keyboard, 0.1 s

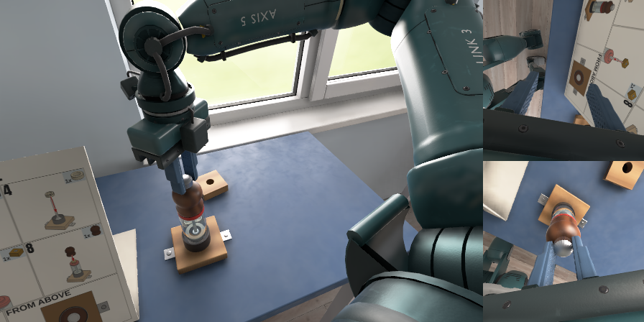R -92 267 274, 0 100 0, 43 0 90, 24. L -287 282 67, 1 100 -1, -30 1 96, 66. Base. Head -35 40. Camera 465, 0 64 77, 100 0 0

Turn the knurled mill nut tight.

R> e9 x5
